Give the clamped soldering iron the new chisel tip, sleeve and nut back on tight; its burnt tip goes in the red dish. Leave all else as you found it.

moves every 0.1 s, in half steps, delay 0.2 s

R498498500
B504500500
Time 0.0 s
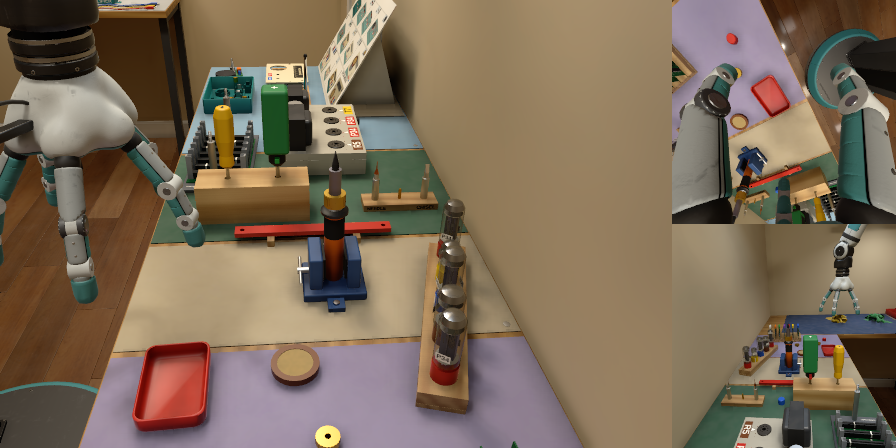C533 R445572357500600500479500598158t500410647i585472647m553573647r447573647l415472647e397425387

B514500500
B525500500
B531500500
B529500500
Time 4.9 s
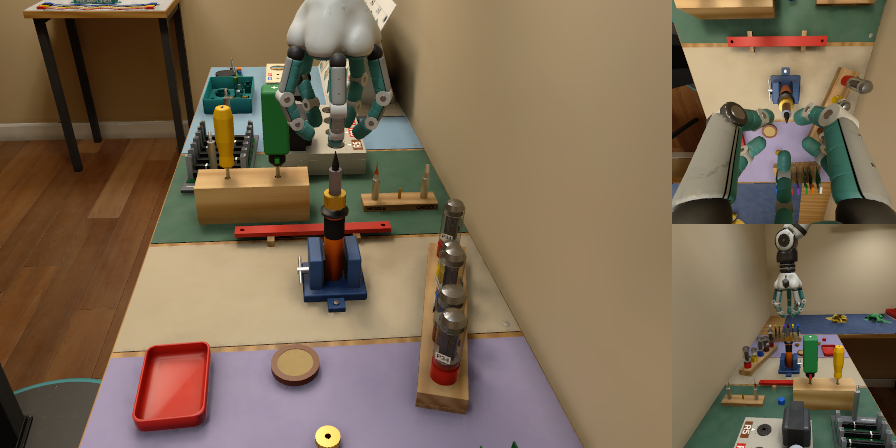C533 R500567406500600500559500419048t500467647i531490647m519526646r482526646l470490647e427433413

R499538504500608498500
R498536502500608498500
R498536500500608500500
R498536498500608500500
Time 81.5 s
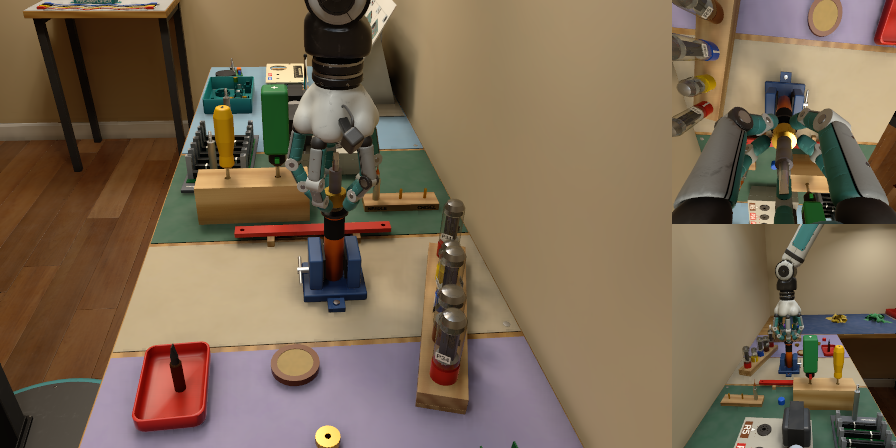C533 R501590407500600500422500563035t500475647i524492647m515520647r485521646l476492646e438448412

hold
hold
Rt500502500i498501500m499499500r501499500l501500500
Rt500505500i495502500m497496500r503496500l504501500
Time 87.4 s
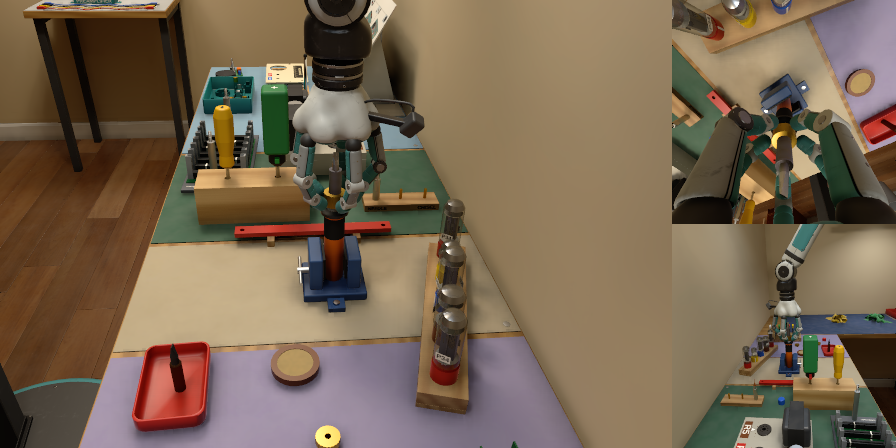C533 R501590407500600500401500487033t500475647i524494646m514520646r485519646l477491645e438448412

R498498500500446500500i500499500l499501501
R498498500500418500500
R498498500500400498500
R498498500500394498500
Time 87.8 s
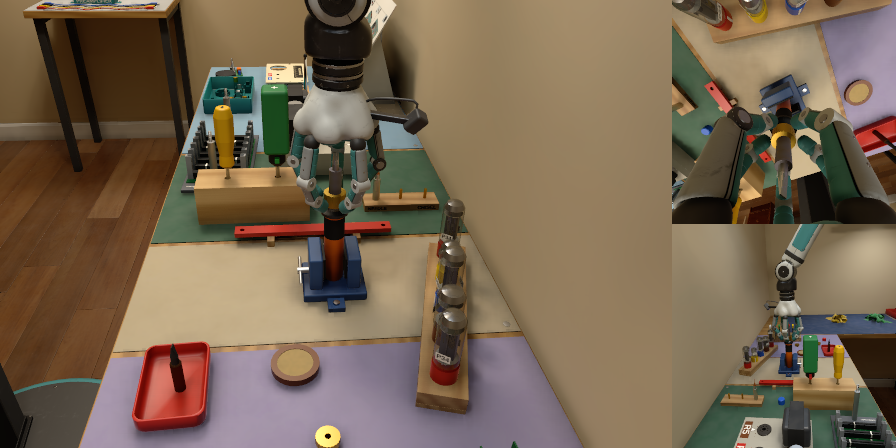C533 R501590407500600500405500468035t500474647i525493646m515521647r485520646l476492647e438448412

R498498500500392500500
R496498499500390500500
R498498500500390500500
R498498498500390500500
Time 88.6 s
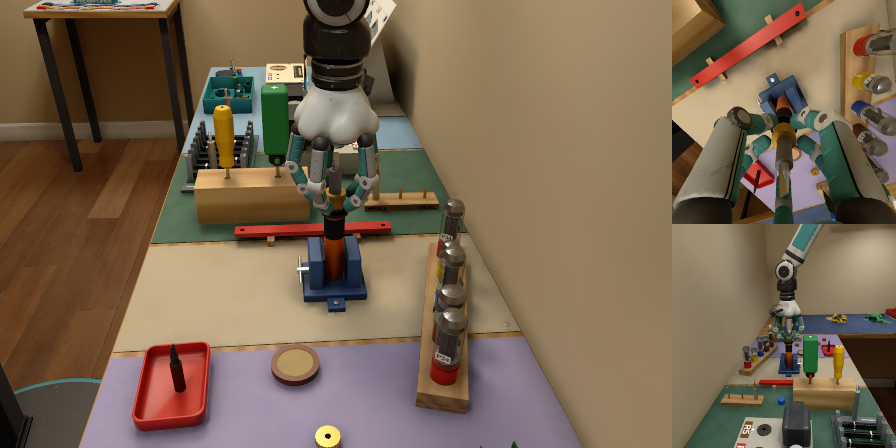C533 R501590407500600500531500405035t500474647i524492646m515521647r485520646l476492647e438448412

R498498498500390500500
R498498500500390500500
R498498500500390500500
R498498500500390500500
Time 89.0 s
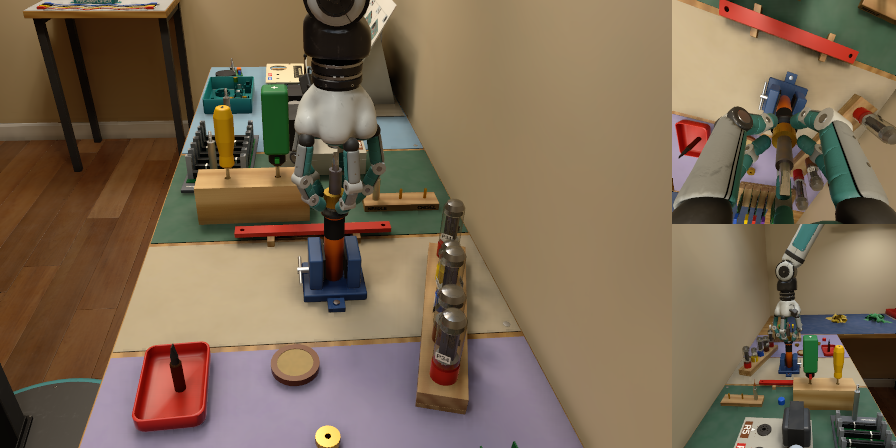C533 R501590407500600500590500456035t500474647i524492646m515521647r485520646l476492647e438448412

R498498500500390500500
R498498500500392500500
R498498500500392500500
R498498500500390500500
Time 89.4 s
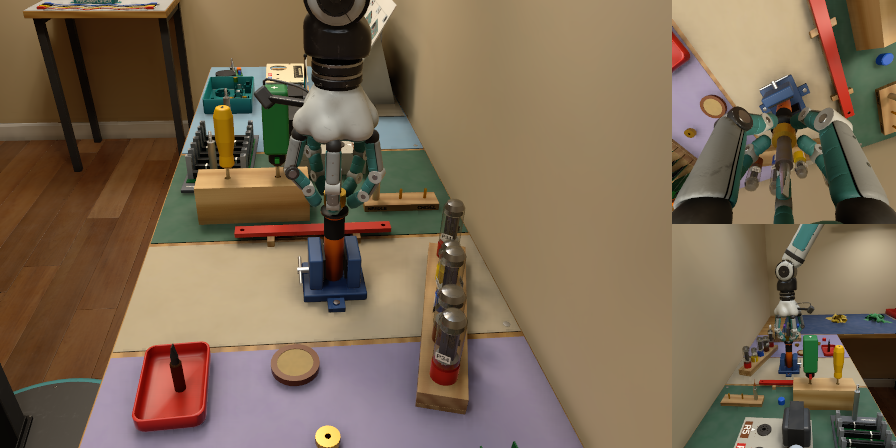C533 R501590407500600500594500534035t500474647i524492646m515521647r485520646l476492647e438448412

R498498500500390500500
R498498498500390500500
R498498498500390498500
R498500500500390498500
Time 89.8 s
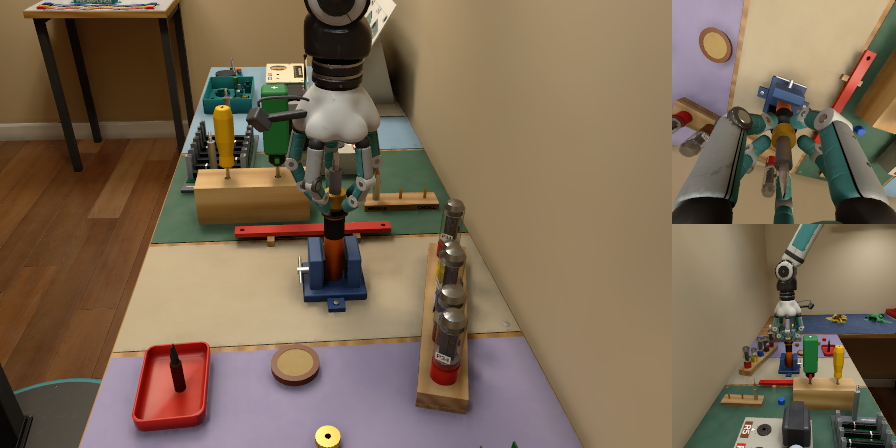C533 R501590407500600500541500591035t500474647i524492646m515521647r485520646l476492647e438448412

R498498500500392500500
R498498500500392500500
R498498500500390500500
R498498500500390500500
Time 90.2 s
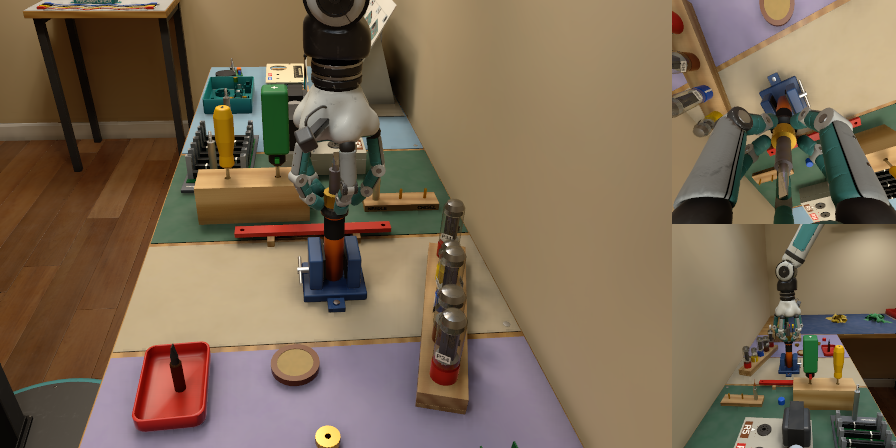C533 R501590407500600500463500593035t500474647i524492646m515521647r485520646l476492647e438448412

R498498500500398500500
R498498498500436498500
R498498498500476498500
R498498500500496500500
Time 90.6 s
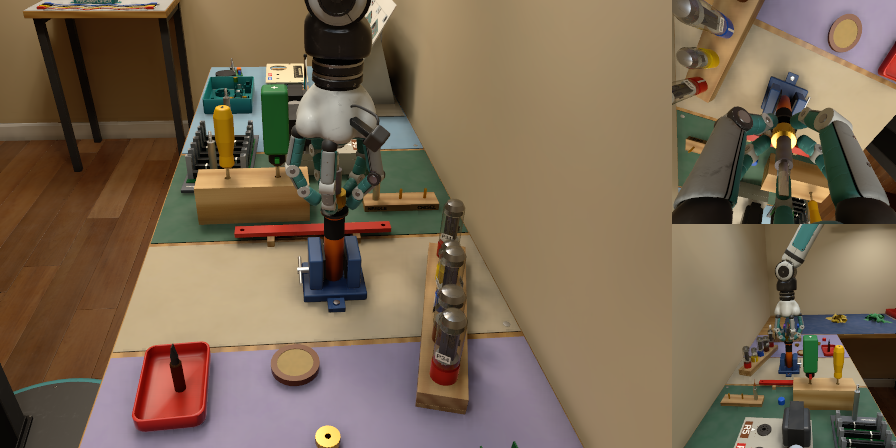C533 R501590407500600500408500539035t500474647i524492646m515521647r485520646l476492647e438448412

hold
hold
Rt500502500i499500500m499498500r501500500l502500500
Rt500506500i496501501m497495500r503497501l505502500
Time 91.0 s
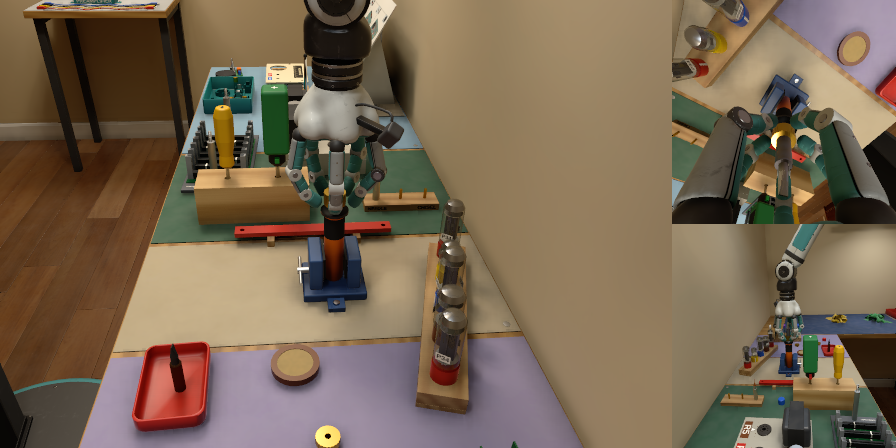C533 R501590407500600500404500529035t500474647i524492646m515521647r485520646l476492647e438448412

Ri496501501
Rt500506500i495502500m497495500r503496500l506502500
Rt500502499i498501499m499498499r501498499l502500499
Rt500507496i490503495m494492495r506492495l509503495
Rt500513492i483505490m489485489r510486490l517505489
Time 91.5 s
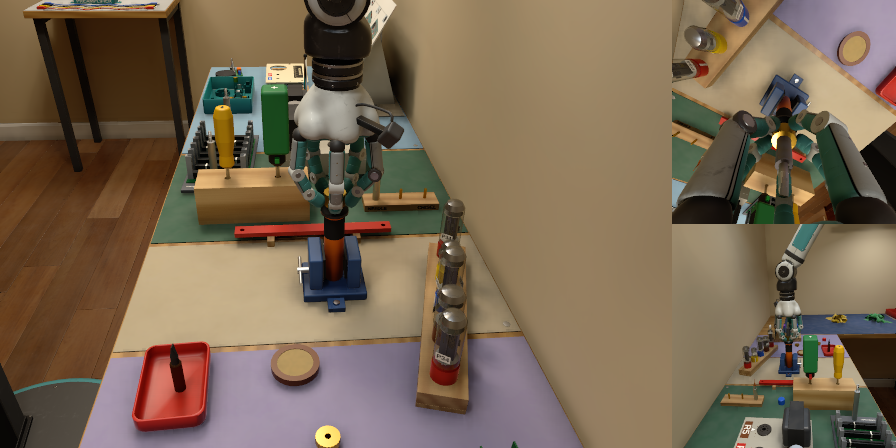C533 R501590407500600500404500529026t500479648i521493647m512517648r487517647l480494648e438448412

Rt500517490i478507486m486481485r513482487l522507486
R498496498500502500500t500516491i480506487m487481486r512483488
R498496500500516500500i480506488m487482487
R498496500500532500500
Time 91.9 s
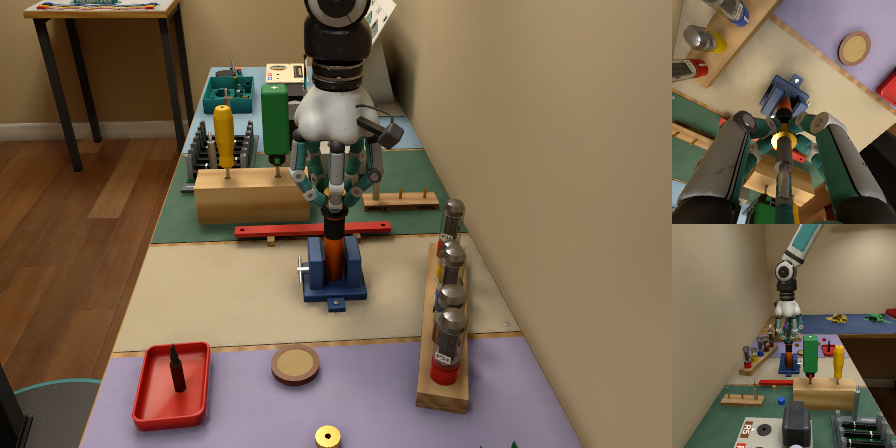C533 R501591407500600500404500529023t500481646i519494646m511516646r489516646l482494646e438448412

R498496500500552500500r512484489l521506488
R498496500500570500500
R498496500500588500500
R498496500500600500500
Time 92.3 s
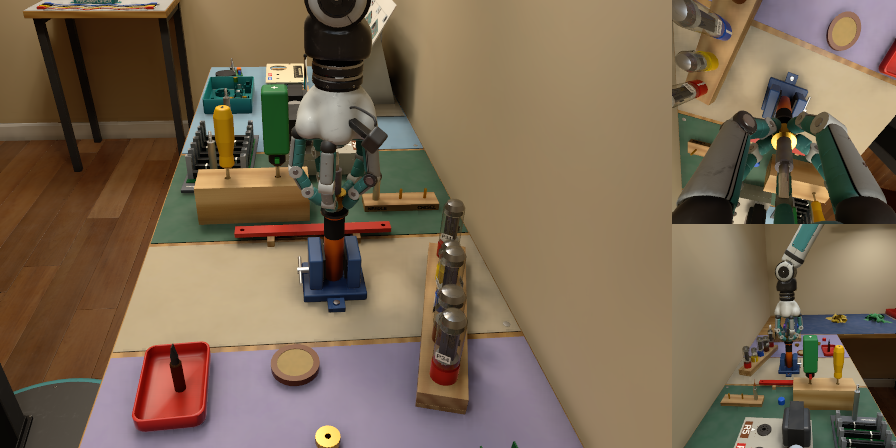C533 R501591407500600500417500555023t500481646i519495646m511516646r489516646l482495646e438448412

R498496500500606500500
R498496500500608500500
R498496500500608500500
R498496500500608500500
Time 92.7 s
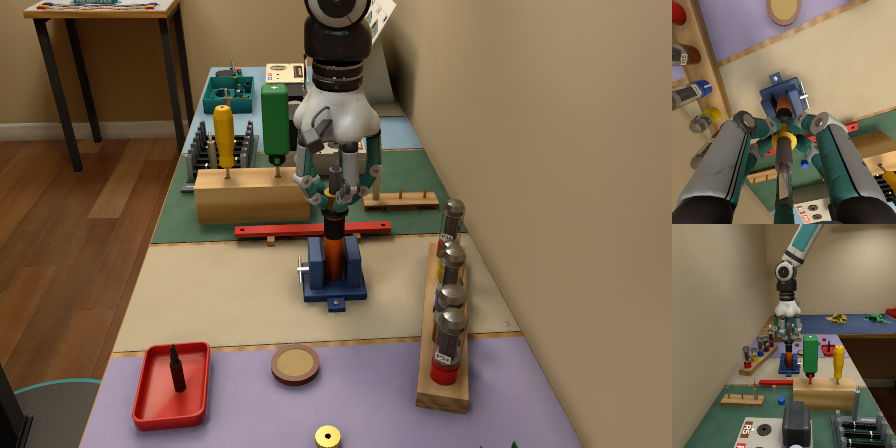C533 R501591407500600500475500597023t500481646i519495646m511516646r489516646l482495646e438448412

R498496500500608500500i480505489l521505487
R498496500500608500500
R498496500500608500500
R498496500500608498500
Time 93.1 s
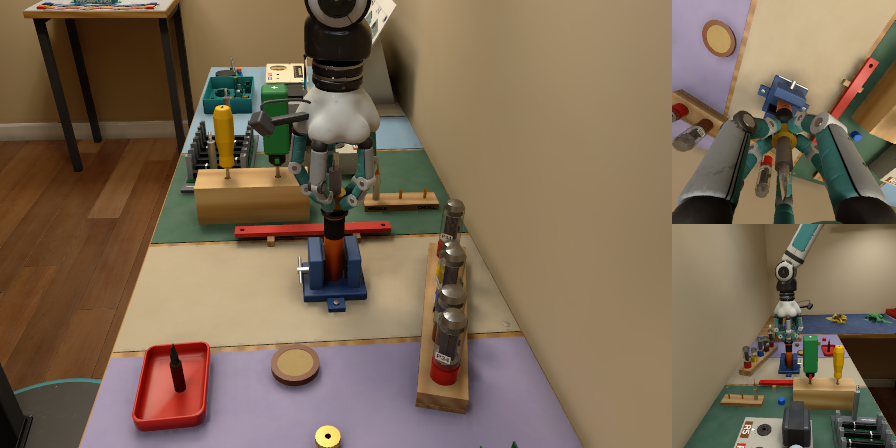C533 R501591407500600500551500586023t500481646i519494646m511516646r489516646l482495646e438448412

R498496500500610498500
R498496500500610500500
R498496500500608500500
R498496500500608500500
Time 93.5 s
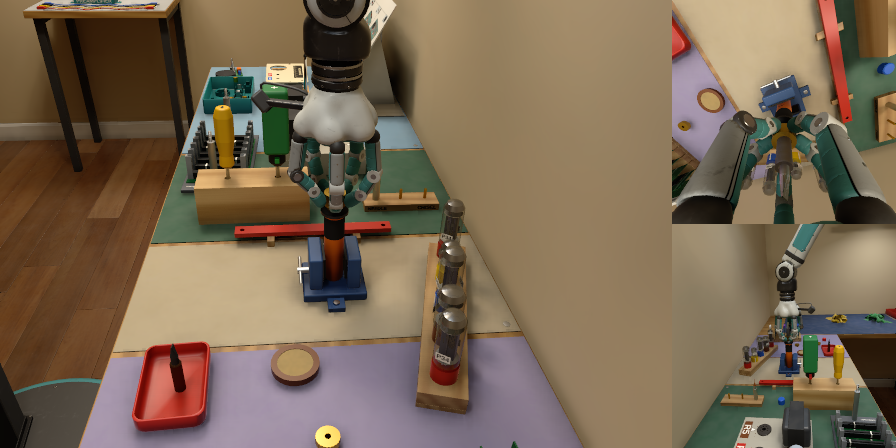C533 R501591407500600500597500523023t500481646i519494646m511516646r489516646l482494646e438448412

R498496500500608498500
R498496500500608498500
R498496500500608500500
R498496500500608500500
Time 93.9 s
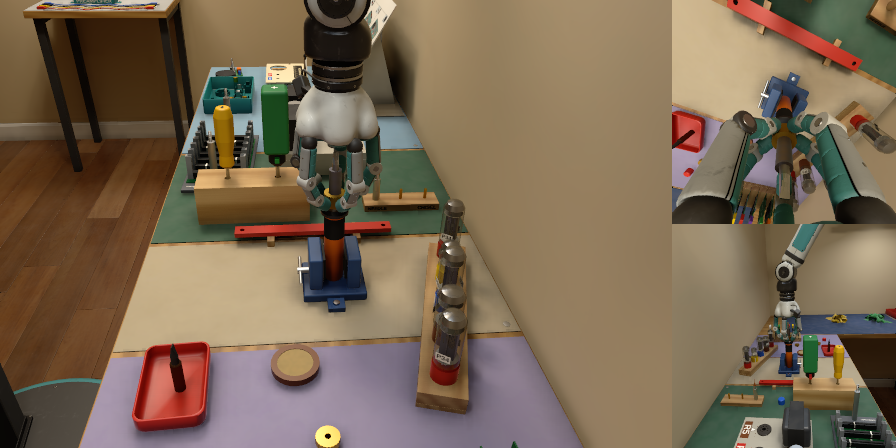C533 R501591407500600500585500447023t500481646i519494646m511516646r489516646l482494646e438448412

R498496500500608500500
R498496500500608500500
R498496500500608500500
R498496500500608500500i480504488m488481487r511484489
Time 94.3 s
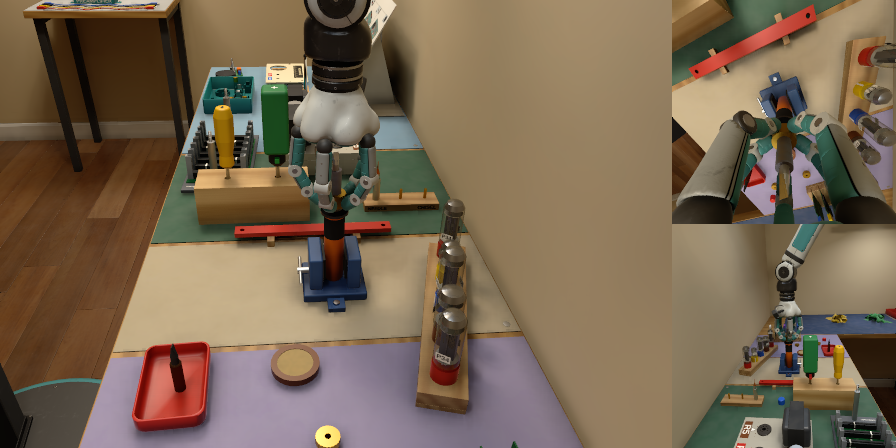C533 R501591407500600500522500403023t500481646i519494646m511516646r489516646l482494646e438448412

R498496500500608500500
R498496500500608500500
R498496500498608500500
R498496500498592500500
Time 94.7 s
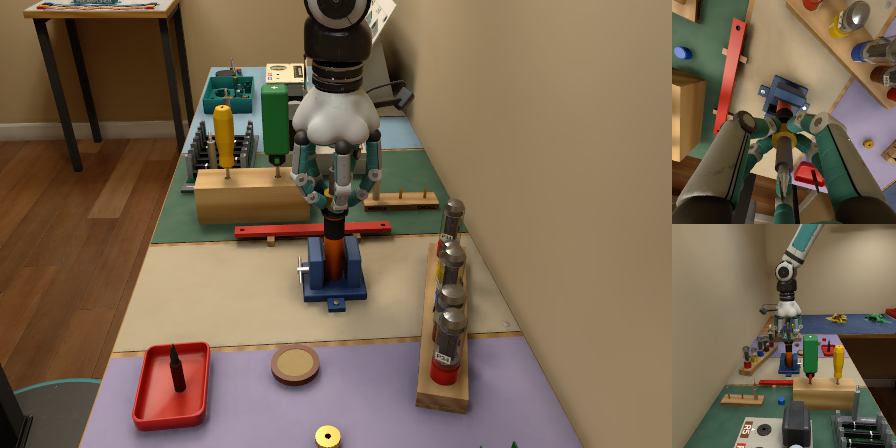C533 R501591407500600500446500416023t500480646i519494646m512515646r489516646l482495646e438448412

R498496500500570500500
R498496500500542500500t500515492i483506490m486485488r508485490l520502489
Rt500511494i488505493m488489491r505488493l516500492
Rr505488494l516499492
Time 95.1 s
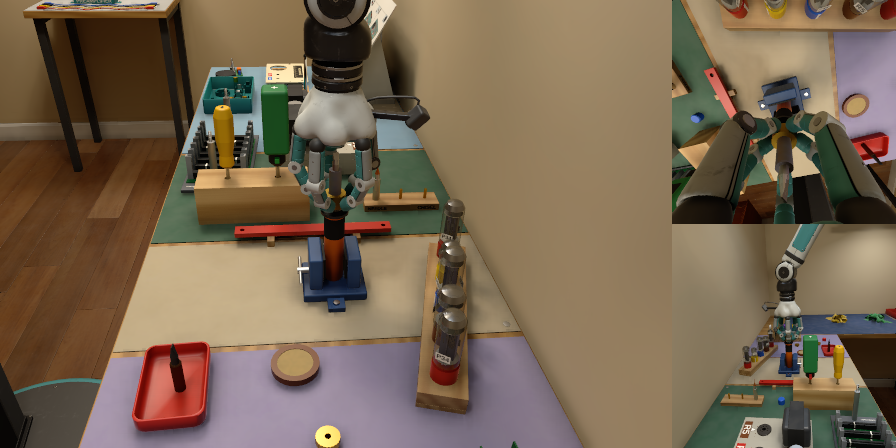C533 R501591407500600500408500461023t500480646i518492646m513514646r490516646l481496646e438448412

hold
Rt500512494m490487492l515502492
hold
Ri486503493m491486491r508489493l516504491
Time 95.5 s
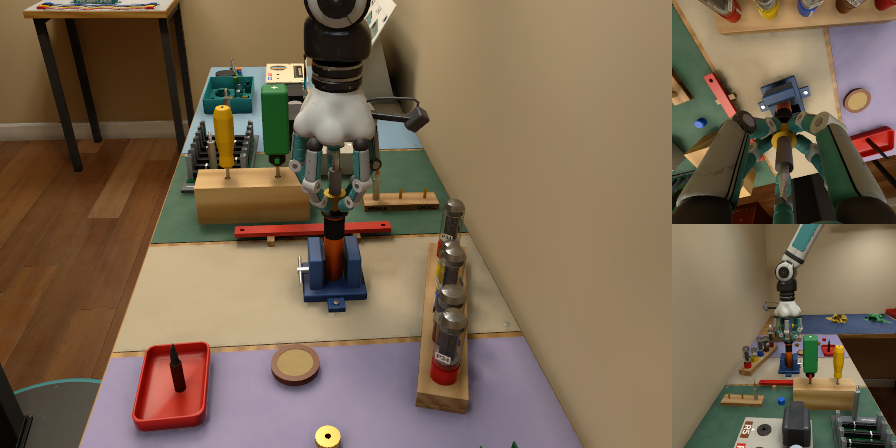C533 R501591407500600500407500464023t500480646i519494646m511516646r488515646l482493646e438448412

R498494500
Rt500513493i485503492m490485490r509489492l516505491
Rl517505491
Ri484503492m490484489r509488492l517505490
Rt500514493l518505490
Rt500509496i490502495m494490494r506492495l511503494
Rt500501499i498501499m499498499r501499499l502501499
Rt500499500i501500500m500501500r500501500l499500500
Rm500501500
Rt500499500i501500500r500500499
Ri501500499m500500499r499500499l499500499
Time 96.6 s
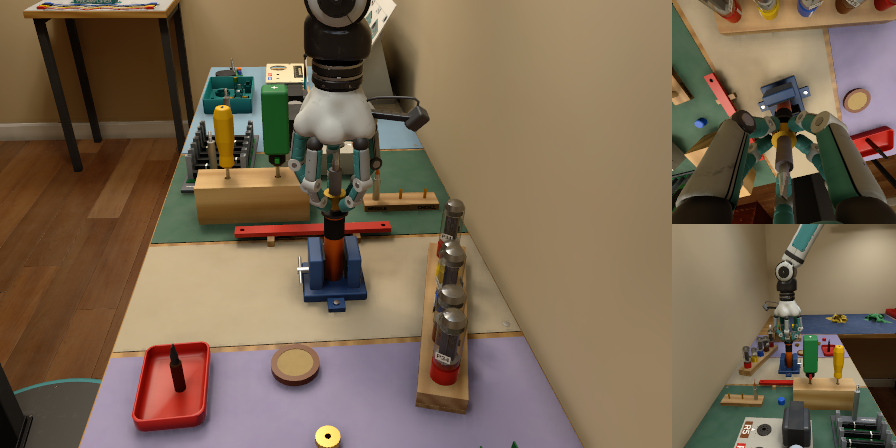C533 R501591407500600500407500464027t500478647i521494647m512518647r487517646l480493647e438448412

Rt500497499i503499499m502502499r498502499l497499499
hold
Rt500498500i501499500r499502500l498499500
Rm501501501r499501501
R498500500500490500500i500500501m501501501r500501501l499500501
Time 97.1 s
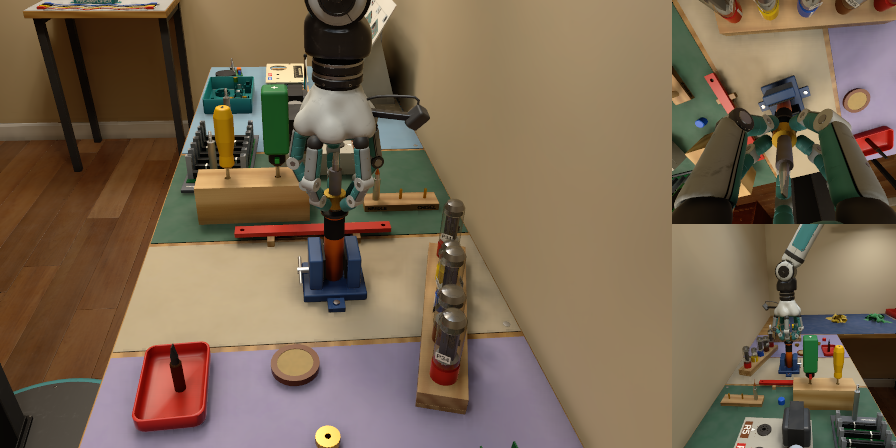C533 R501590407500600500407500464031t500476646i523493646m513519646r486518645l478493646e438448412

R498500500500466500500r500501501
R498498500500438498500t500499500
R498498500500416498500i501500500
R498498500500406500500
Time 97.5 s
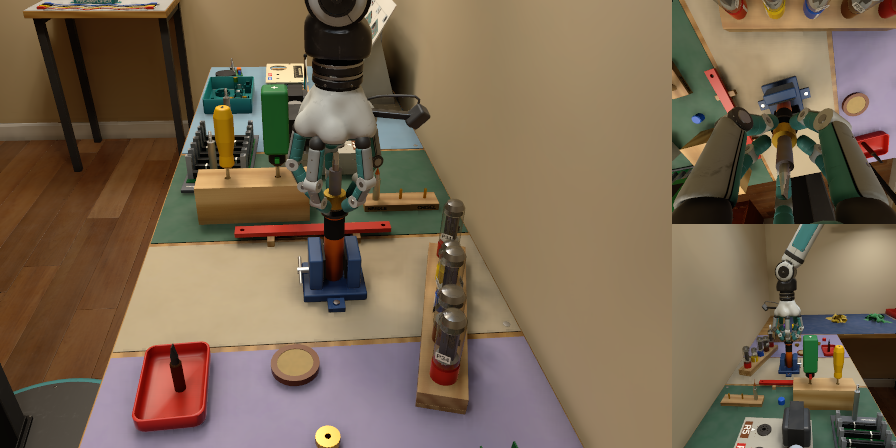C533 R501591407500600500411499454034t500475646i524492646m514520647r485520646l476492646e438448412

R498498500500400502500
R498498500500400500500
R498498498500400500500
R498498498500400500500
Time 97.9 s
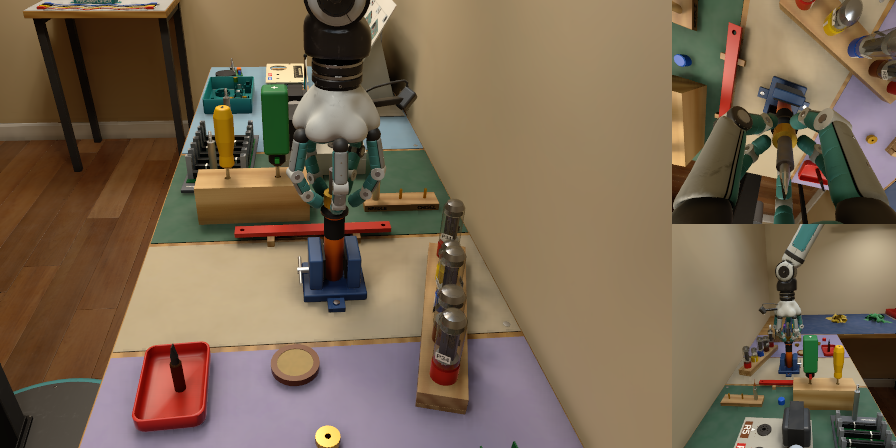C533 R501590407500600500458500409034t500474646i524492646m514520647r485520647l476492647e438448412

R498498500500398500500
R498498500500400500500
R498498500500400500500
R498498500500400500500
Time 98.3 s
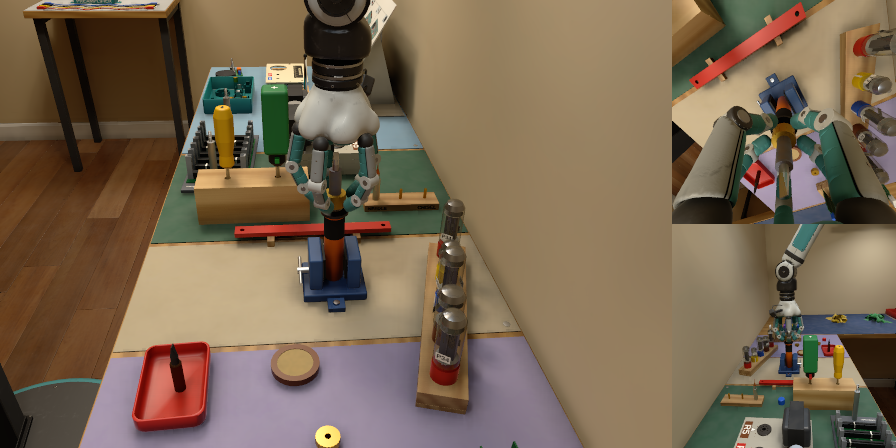C533 R501591407500600500530500405034t500474646i524492647m514520647r485520647l476492647e438448412

R498498500500400500500
R498498498500400500500
R498498498500398500500
R498498500500414500500
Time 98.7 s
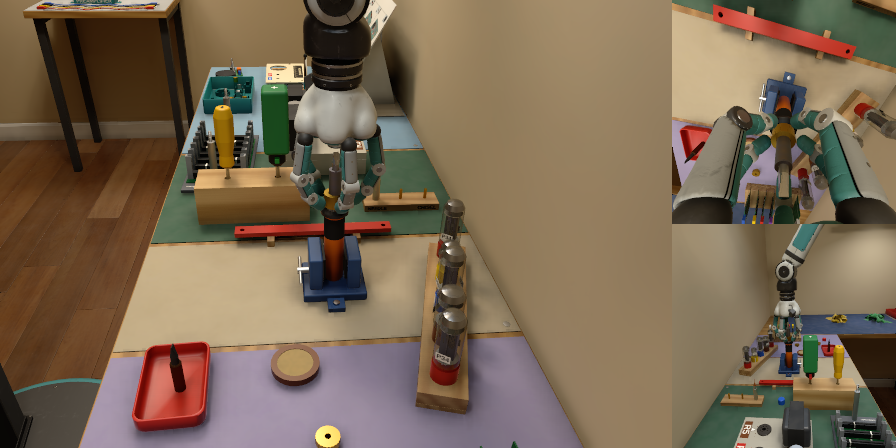C533 R501590407500600500586500449034t500474646i524492647m514520647r485520647l476492647e438448412

R498498500500452500500
hold
hold
hold
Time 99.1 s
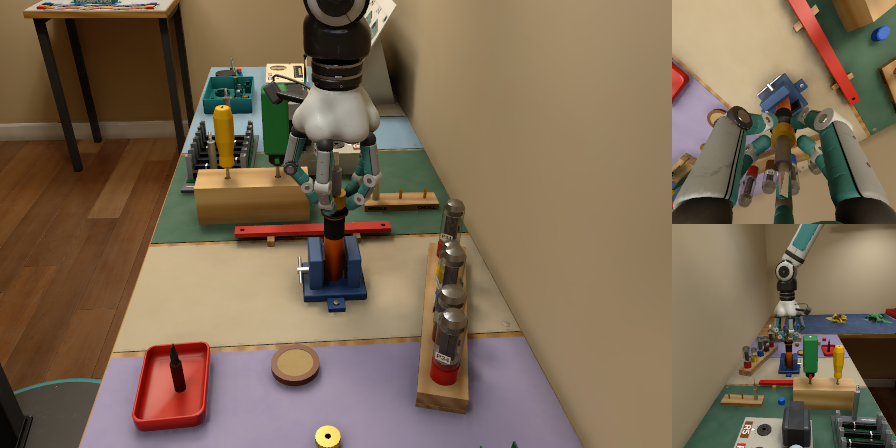C533 R501590407500600500600500505034t500474646i524492647m514520647r485520647l476492647e438448412

hold
R498500500
hold
hold
hold
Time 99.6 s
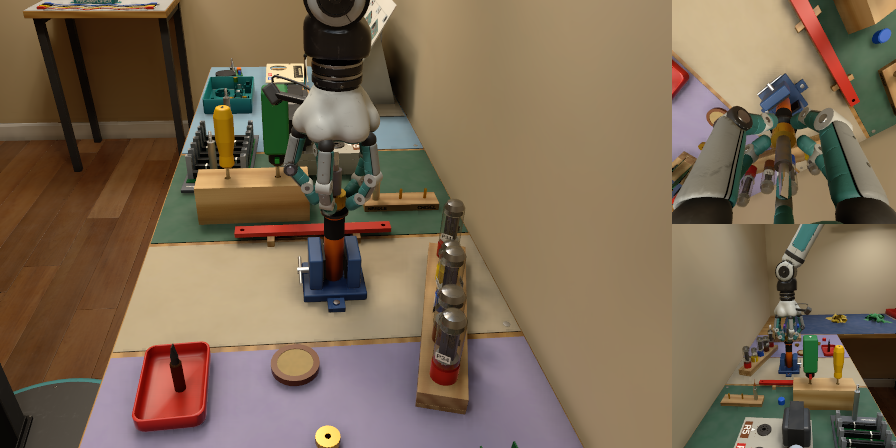C533 R501591407500600500600500505034t500474646i524492647m514520647r485520647l476492647e438448412

Rt500502500i497500500m499497500r502498500l503501500
Rt500505500i495501500m497496500r503496500l505501500
Rm497496500
Rt500505500i495502500m497496500r503496500l505502500
Rt500501499i498501499m499498499r501498499l503501499
Rt500505497i492503496m495493495r505493495l509503495
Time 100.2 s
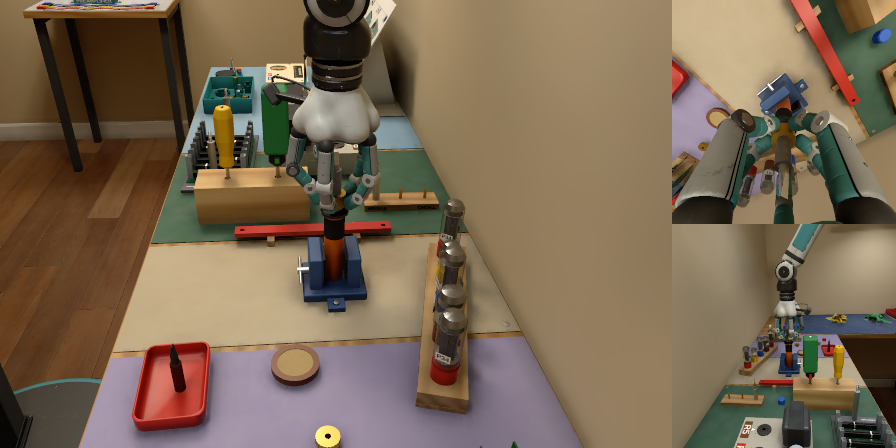C533 R501591407500600500600500505027t500478647i521493647m512517647r487517647l479493647e438448412

Rt500509495i487504493m491488492r509488492l514505492
Rt500511494i485505491m491487491r509487491l516505490
R498498500500506500500t500510495i486505492m491488492r509488492l515505491
R496498499500520500500
R496496499500538500500l515504492
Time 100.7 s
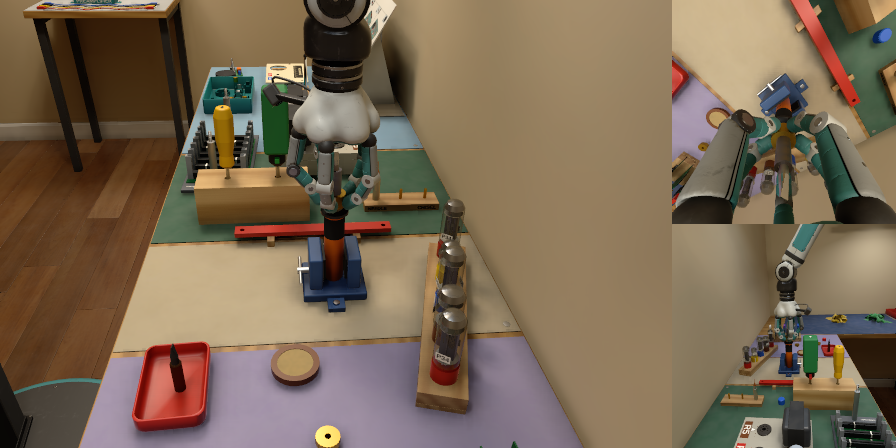C533 R501591407500600500600500505024t500480646i519494646m511516646r488516646l481494646e438448412

R498496500500558500500
R496496499500574500500t500511495i485506491m490486491r510486491l517504491
R496496499500584500500t500510495r509487492
R496498499500592500500i486505492m490487492l516504491
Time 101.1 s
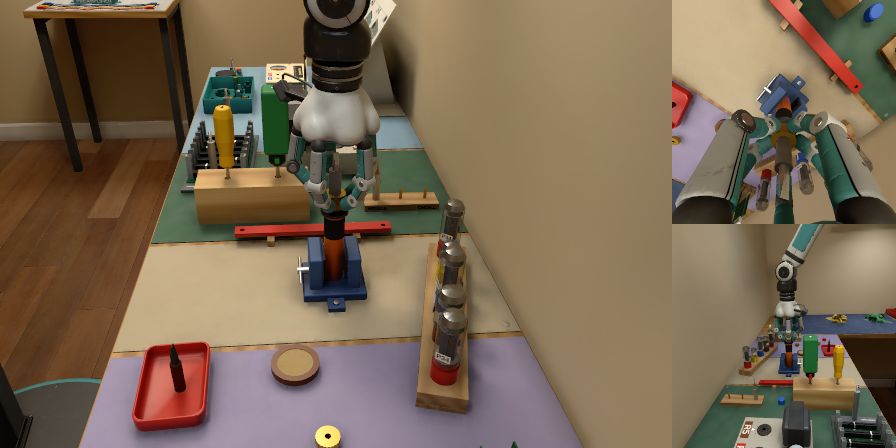C533 R501591407500600500598500479023t500480646i519493646m511516646r489516646l481494646e438448412

R496498499500594500500t500511494i484506490m489485490r510485490l518505490
R496496499500596500500t500513493i482507489m488483488r512483489l520505488
R498496500500596500500i480507488m487482487r512483488l521506487
R498496500500592500500l521505488
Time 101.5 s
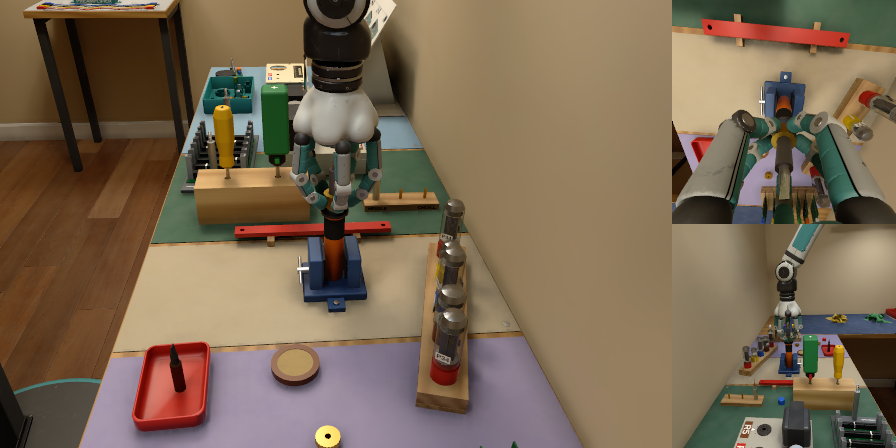C533 R501591407500600500565500424023t500480646i519494646m511516646r489516646l481494646e438448412

R498496500500584500500m485484487r509482488l521503487
R498496500500576500500t500514493i482511488m483486488r507480489l521500488
R498496500500568500500i482513488m481488488r505480489l521498488
R498496500500560498500t500514492i482514487r503479489l522496488
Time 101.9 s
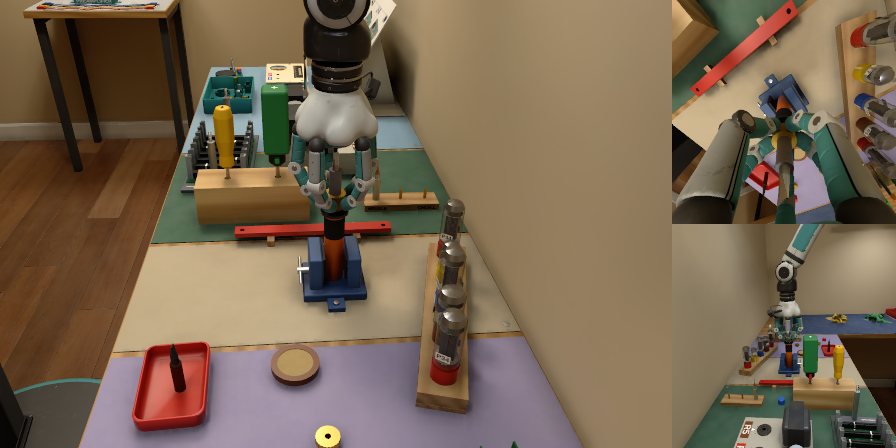C533 R501591407500600500505500400023t500480646i518490646m515513646r493517645l481498646e438448412

R498496500500550498500
R498496500500536500500i484516488m479490488r502478489l523493488
R498496500500520500500i485517488m478491488r500476488
Ri486518489m477493488r499475488l524494487
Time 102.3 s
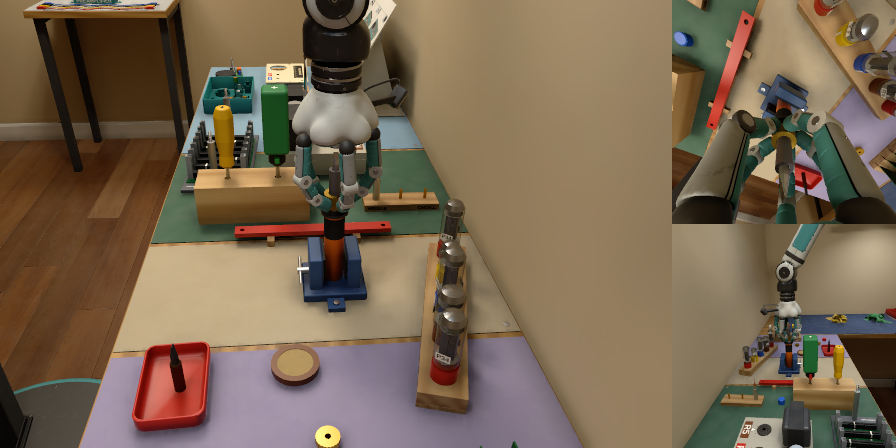C533 R501591407500600500463500407023t500480646i516489645m516511645r494518645l481497646e438448412

Ri487519489l525494487
Rm477494488r498474487l525493486
Rt500508496i491509494m488494494r502484493l515500493
Rt500501499i498502499m498499499r500497499l503500499
Rt500499500i500499500m501500500r500501500l500501500
Ri501500500m500501500r499500500l499500500
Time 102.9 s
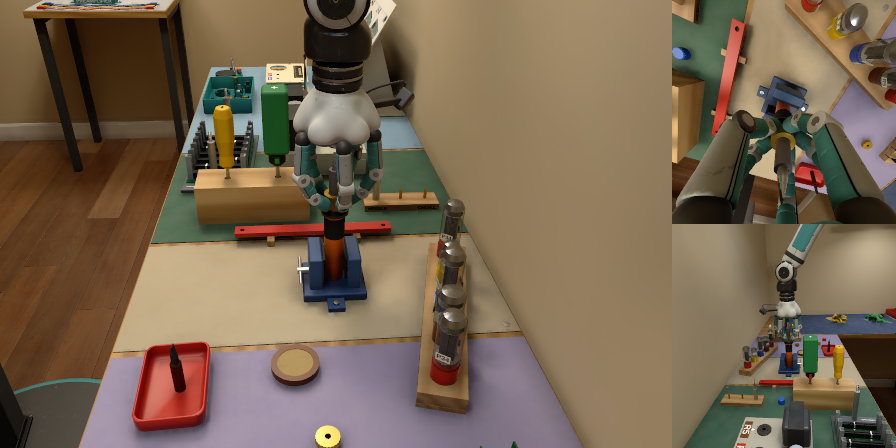C533 R501591407500600500455500410022t500481645i516490645m515511645r494519645l480495646e438448412

Rt500499500i501501500r498500500
Rm499501500l499500500
Rt500496499i504500499m501504499r496502499l497499499
Rt500492500i510501500m503511500r491506500l493496500
Ri513501500m504513500r490505500
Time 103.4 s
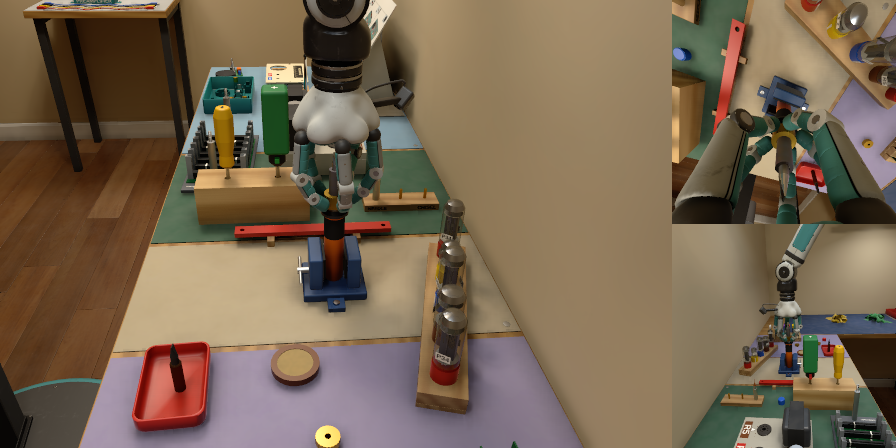C533 R501591407500600500455500411027t500478646i517488646m518512646r494521646l478496647e438448412

Rt500495501i509501501m501510501r492503501l495496500
Ri504501501m499505501l497498500
Rt500498501i501501501
R498492498r499500501
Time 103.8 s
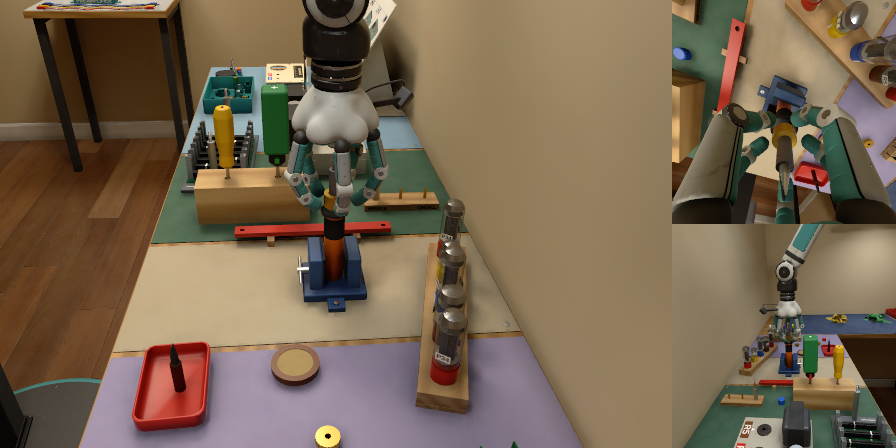C533 R501591407500600500455500411044t500471646i528489645m520523646r484526646l472492646e438448412

R498476498l500499500
R498456500
R498438500
R498422500
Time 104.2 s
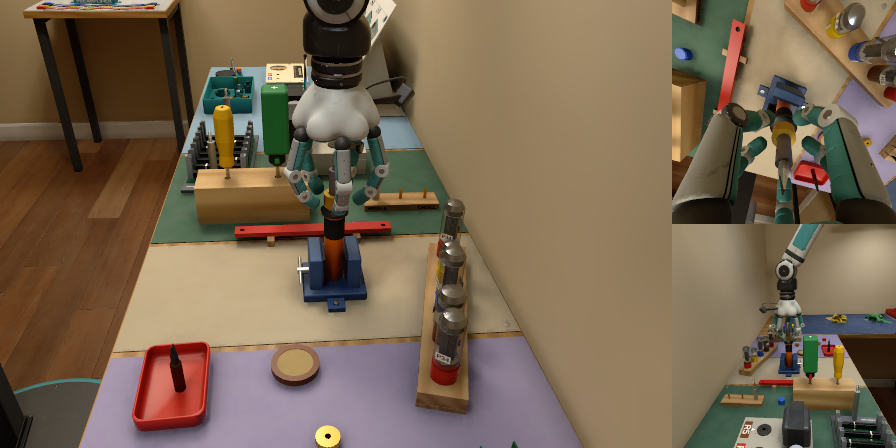C533 R501589407500600500455500411046t500469647i529490646m519525646r482526647l470491646e437447412

R498410500
R498404500
R498406500
R498418500
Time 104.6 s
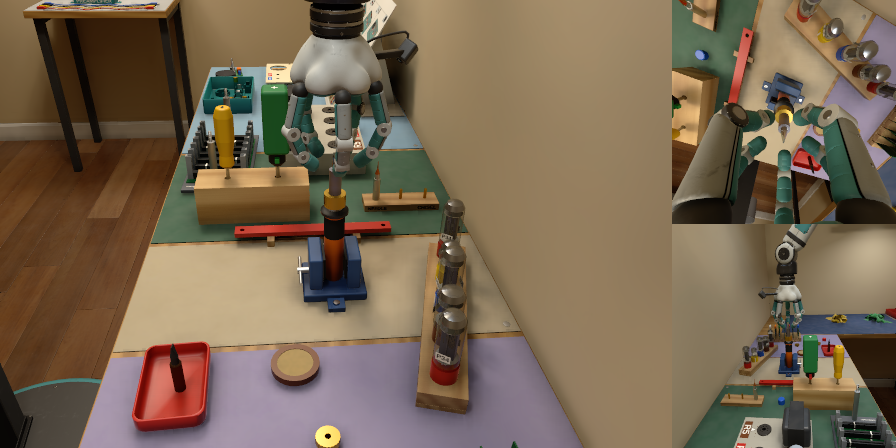C533 R501574407501600500455500411046t500469647i529490646m519525646r482526647l471490646e430437413

R498440498
R498462498
R498482498
R498494500
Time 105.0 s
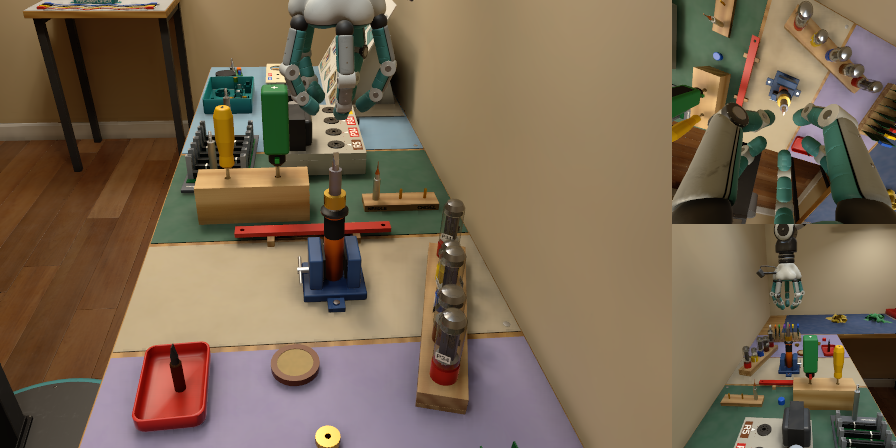C533 R501557407501600500455500411046t500469647i529490646m519525646r482526647l471490646e422429414

hold
hold
hold
hold
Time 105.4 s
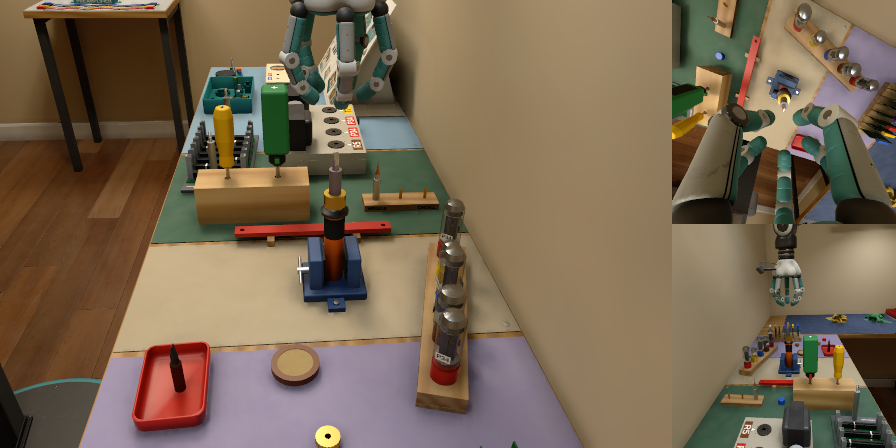C533 R501555407500600500455500411046t500469647i529490646m519525646r482526647l471490646e421428414

hold
hold
hold
hold
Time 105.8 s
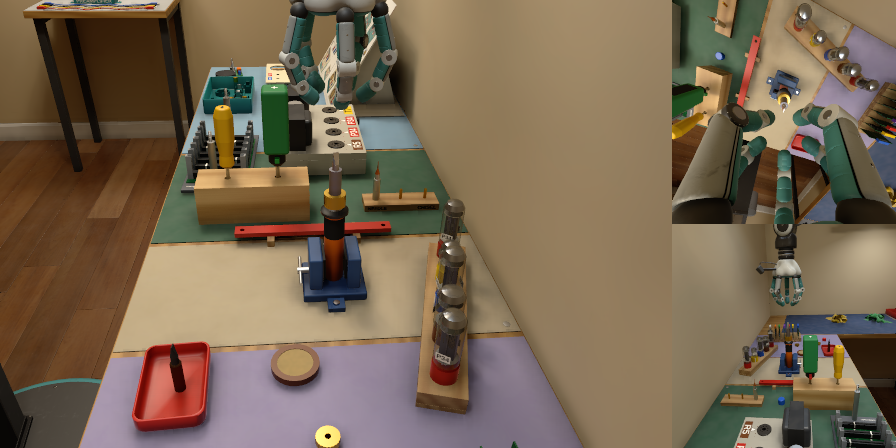C533 R501555407500600500455500411046t500469647i529490646m519525646r482526647l471490646e421428414

hold
hold
hold
hold
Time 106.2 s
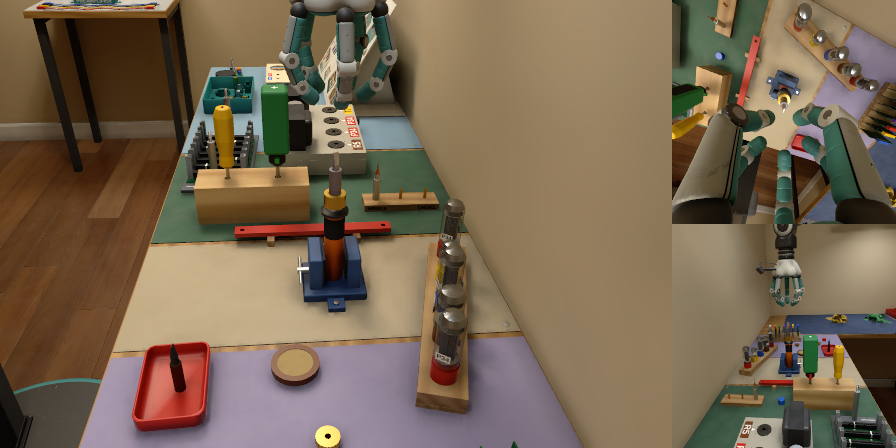C533 R501555407500600500455500411046t500469647i529490646m519525646r482526647l471490646e421428414

done
